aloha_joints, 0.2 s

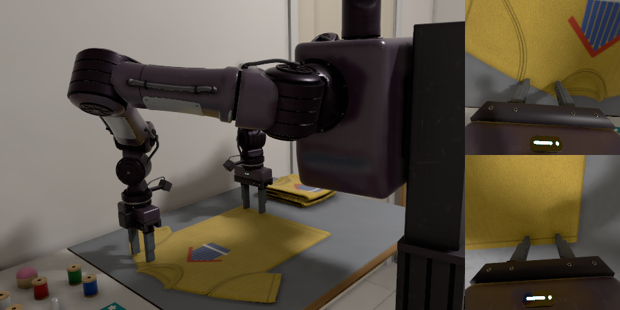R joints 106 35 -129 106 -58 5 -106, 449 -173 25, 0 0 -100, 99 -11 0, 52. L joints 103 37 -126 95 -61 7 50, 497 211 23, 0 0 -100, -99 12 0, 52. Torso joints 681. Base. Camera -303 828 494, 62 -75 -24, -78 -63 -5
[1.791, 0.641, -2.207, 1.658, -1.056, 0.131, 0.877, 0.47, 1.845, 0.609, -2.249, 1.849, -1.014, 0.080, -1.842, 0.47, 0.681, 0.000, 0.000, 0.000]

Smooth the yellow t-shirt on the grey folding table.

[1.785, 0.646, -2.205, 1.658, -1.047, 0.122, 0.883, 0.47, 1.842, 0.610, -2.252, 1.842, -1.010, 0.079, -1.850, 0.47, 0.681, 0.000, 0.000, 0.000]
